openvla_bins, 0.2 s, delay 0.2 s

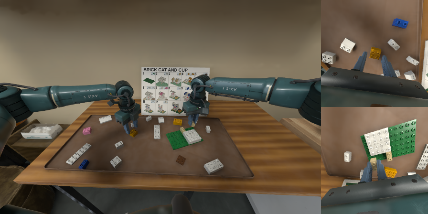R 162 78 546, 1 82 57, -96 17 -23, 14. L -143 106 533, -1 82 57, 54 -48 69, 42. Base. Camera 441, 0 -82 -57

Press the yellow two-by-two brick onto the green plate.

128 129 129 128 127 127 0 128 128 128 128 128 128 98 128 128 128
